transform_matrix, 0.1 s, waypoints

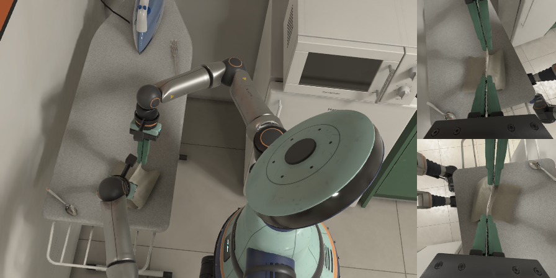R 411 -264 970, 7 29 -95, 97 -22 0, 2. L 439 -175 972, -3 -55 -83, -97 22 -11, 3. Camera 236 572 2326, -1 -57 -82, -99 -8 7
right matrix: 0.213 0.975 0.065 0.411 0.931 -0.222 0.290 -0.264 0.298 -0.001 -0.955 0.970; gripper: 0.002
left matrix: -0.250 -0.968 -0.030 0.439 -0.802 0.224 -0.555 -0.175 0.543 -0.114 -0.832 0.972; gripper: 0.003

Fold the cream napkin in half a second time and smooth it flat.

right matrix: 0.193 0.980 0.058 0.431 0.944 -0.201 0.261 -0.267 0.268 0.004 -0.963 0.930; gripper: 0.001
left matrix: -0.251 -0.968 -0.026 0.464 -0.800 0.222 -0.558 -0.178 0.546 -0.119 -0.830 0.932; gripper: 0.000
